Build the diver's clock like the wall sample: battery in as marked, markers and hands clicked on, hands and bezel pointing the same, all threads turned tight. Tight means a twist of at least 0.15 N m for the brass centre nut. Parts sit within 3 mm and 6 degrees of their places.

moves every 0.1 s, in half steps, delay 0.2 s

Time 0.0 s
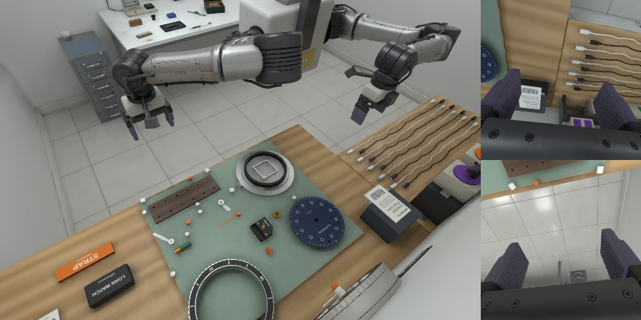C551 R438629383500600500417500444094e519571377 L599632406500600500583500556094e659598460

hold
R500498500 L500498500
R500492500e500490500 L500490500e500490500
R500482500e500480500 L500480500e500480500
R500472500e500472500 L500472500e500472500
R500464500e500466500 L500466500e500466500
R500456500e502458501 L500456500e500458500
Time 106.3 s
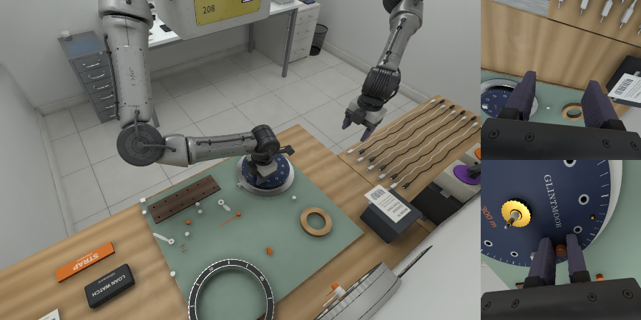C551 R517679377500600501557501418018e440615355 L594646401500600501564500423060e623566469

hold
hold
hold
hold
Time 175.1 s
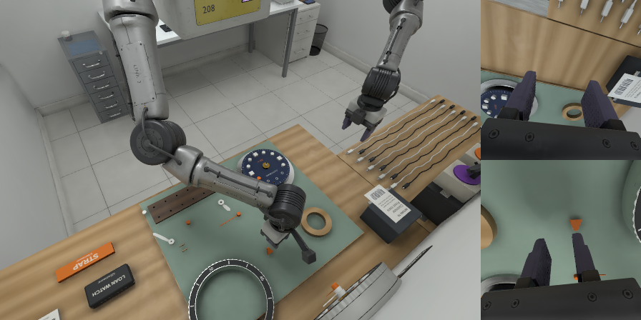C551 R527674320500600500423500436030e454610353 L594646401500600501564500423060e623566469

hold
hold
hold
R500514500498500499500
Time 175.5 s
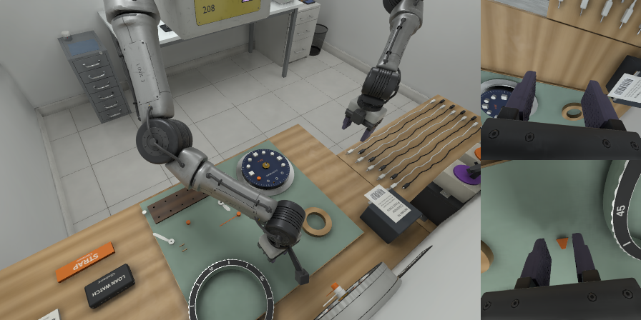C551 R526677314500600500417500444030e457609352 L594646401500600501564500423060e623566469

R498530499498502499500
R500536500
R500534500
R500530500500500500500
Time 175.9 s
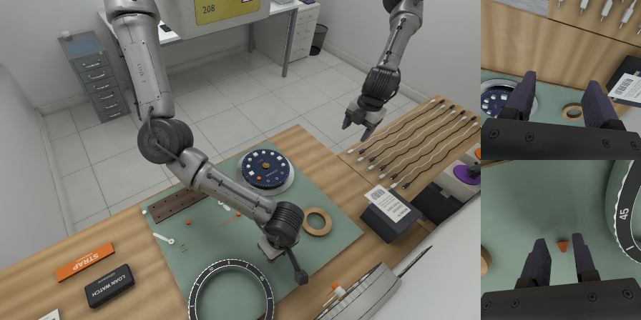C551 R526680314501600500417500444030e458609353 L594646401500600501564500423060e623566469

R500526500
R500514500
hold
R500500500
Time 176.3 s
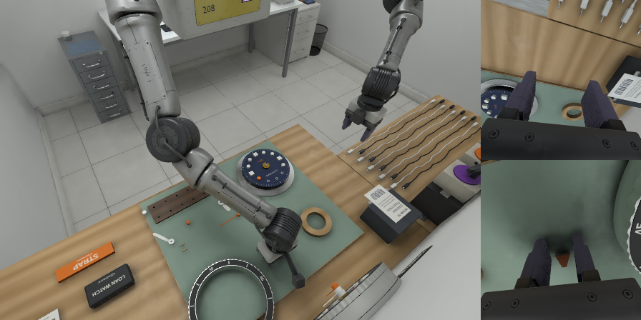C551 R526687314501600500417500445030e462610355 L594646401500600501564500423060e623566469

R500500500500500500470
hold
R500500500
hold
hold
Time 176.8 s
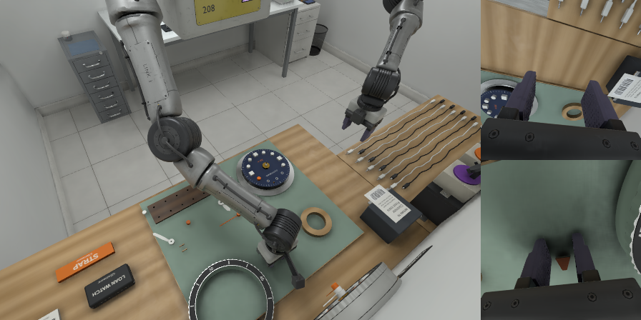C551 R526687314501600500417500445030e462610355 L594646401500600501564500423060e623566469

hold
hold
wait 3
R500484503
R501466508498500499500
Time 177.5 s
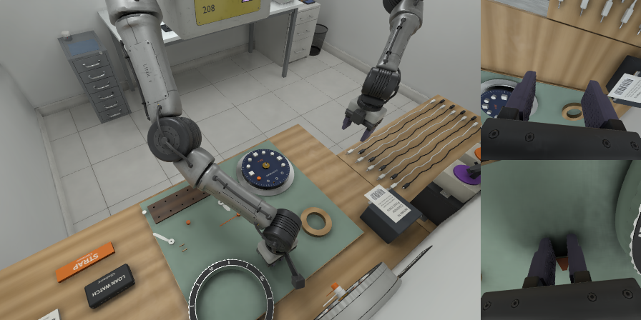C551 R526687314501600500417500445018e462610355 L594646401500600501564500423060e623566469

R506450532494500495500
R509444562487500490500
R515448591481500488500
R517456608478500486500
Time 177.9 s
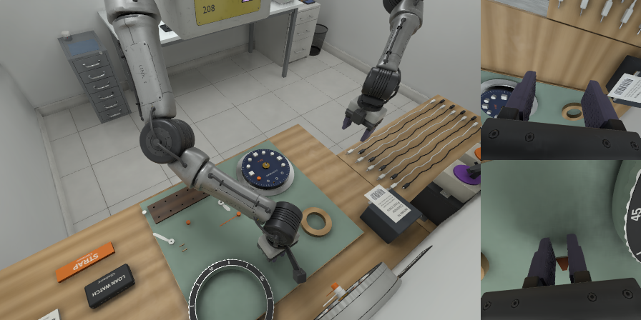C551 R526681316502600497417501445018e456611355 L594646401500600500564500423060e623566469

R520474617475498484500e456532535
R520490620475498484500e470534543
R521500623475500484500e482538551
R520504620475500484500
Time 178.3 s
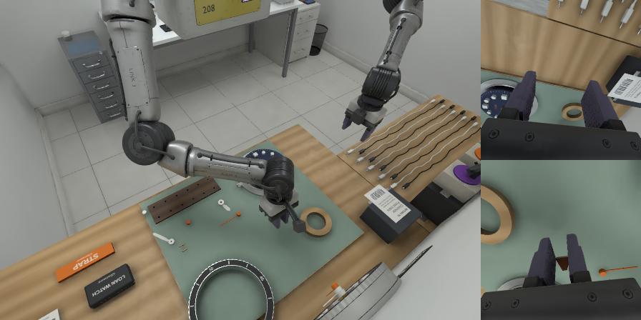C551 R529671337512597481417500444018e444618360 L594646401500600501564500423060e623566469

R520510610476498482500
R518516596479498484500
R512514571484500491500
R507510548489500494500
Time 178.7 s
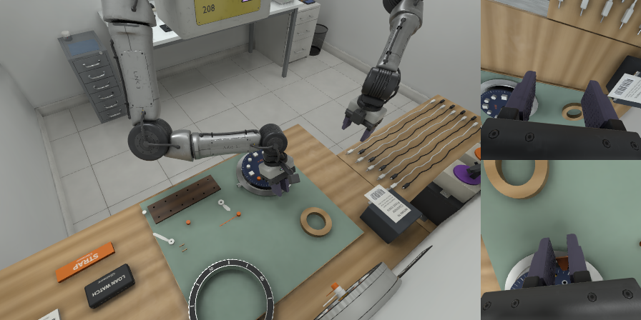C551 R533672362524590464417500444018e441626371 L594646401500600501564500423060e623566469

R503506522
R501502506
hold
hold
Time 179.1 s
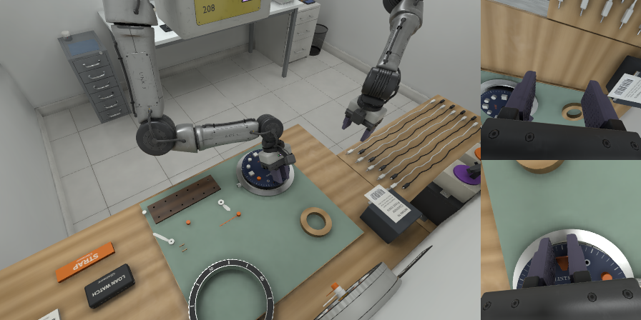C551 R535674374529585457417500444018e441630379 L594646401500600501564500423060e623566469

R500500500
hold
R500502500
R500508500500500497500
R500510500
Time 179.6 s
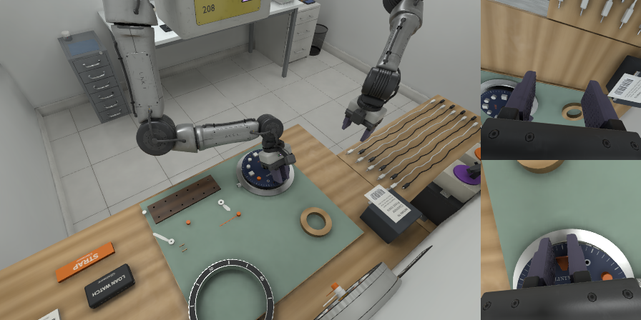C551 R535674373529585457417500444018e442630379 L594646401500600501564500423060e623566469

R500508500
R500504500
R500504500
R500504500
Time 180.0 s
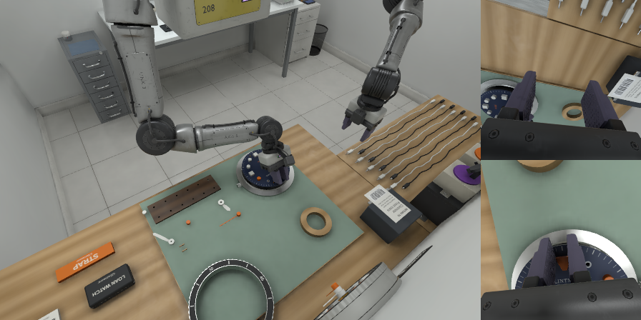C551 R535676373530585457417501444018e441630379 L594646401500600501564500423060e623566469

R500504500
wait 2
R500510500500500503500
R500516500
R500522500
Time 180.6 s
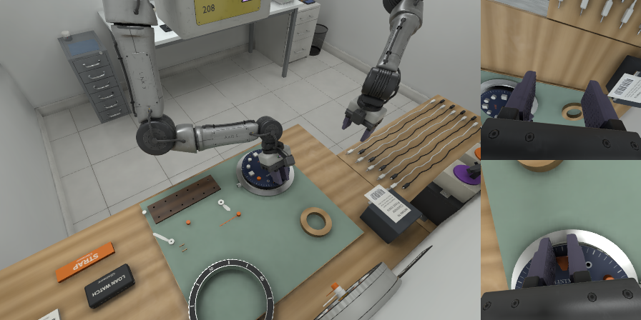C551 R535676373530585457417501444018e441630379 L594646401500600501564500423060e623566469

R499524502
R499526502
R499524502
R499514502e500498493
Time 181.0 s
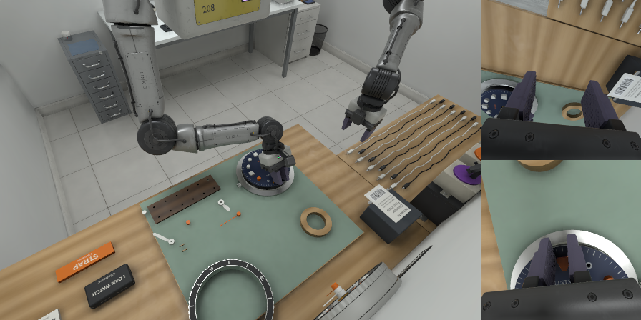C551 R536677373529585457417499444018e442630380 L594646401500600500564500423060e623566469

R499504502500498500510
R499500502500498500506
hold
hold
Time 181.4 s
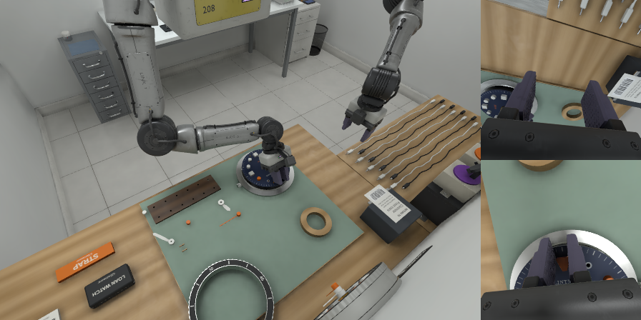C551 R536676373529585456418499443018e442630379 L594646401500600501564500423060e623566469

hold
hold
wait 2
R500490500
R500480500503500502500
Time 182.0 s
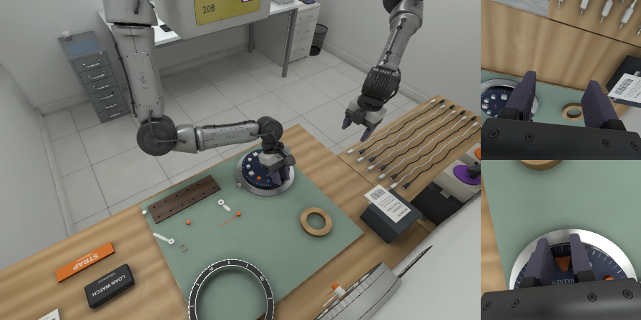C551 R535677374529585457418499443024e442630379 L594646401500600501564500423060e623566469

R498480503512500507500
R495490506522500514500
R493500510535502524500
R492504514543502530500
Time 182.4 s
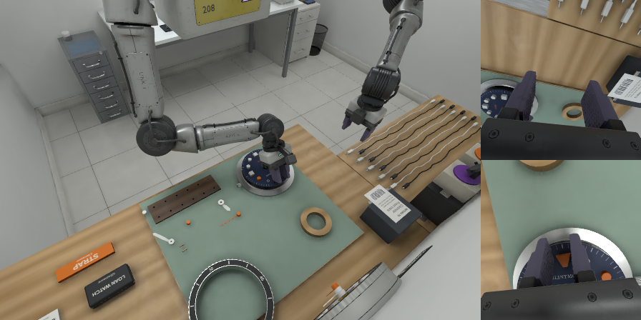C551 R535674374527587460418500443024e442629378 L594646401500600501564500423060e623566469

R492504514543500530500
R492504514538500526500
R493508510527500518500
R496514505516500509482
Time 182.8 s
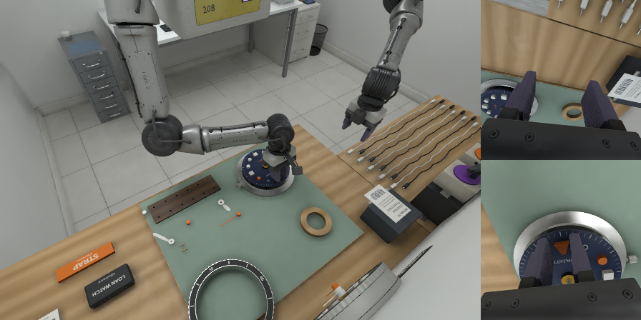C551 R534674376512598482418500443024e448628377 L594646401500600501564500423060e623566469

R496512502506500505500
R499504502
hold
hold
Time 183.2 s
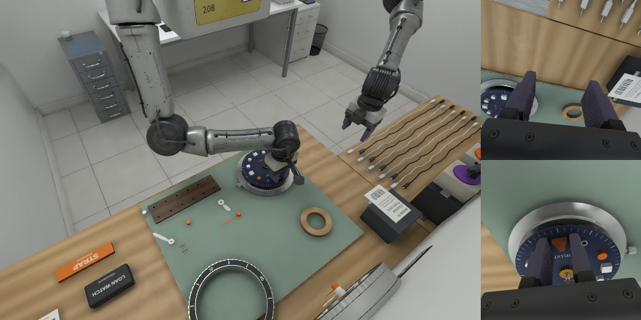C551 R532676378500600500418500443024e451628377 L594646401500600501564500423060e623566469

hold
hold
hold
hold
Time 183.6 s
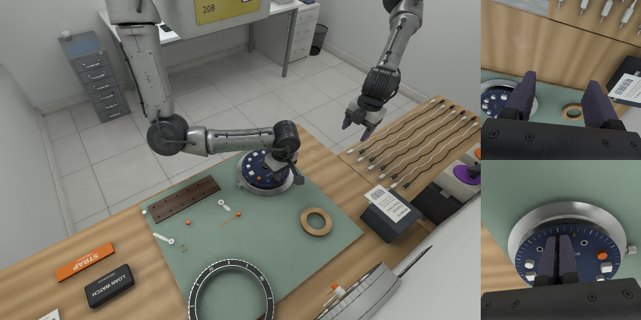C551 R532676378500600500418500443003e451628377 L594646401500600501564500423060e623566469

R500504500
R500510500
R500514500
R500516500
R500522500
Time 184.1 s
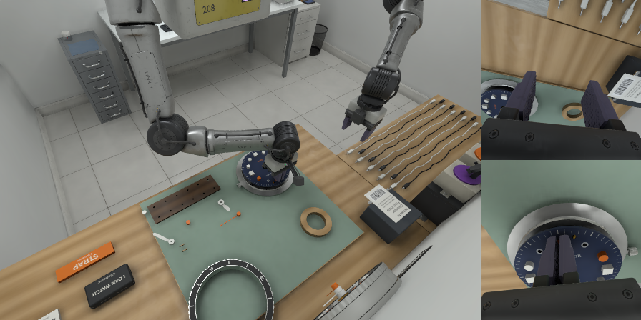C551 R532677378500600500418500443003e451628377 L594646401500600501564500423060e623566469

R499528502e501500498
hold
R499524502
R499512502
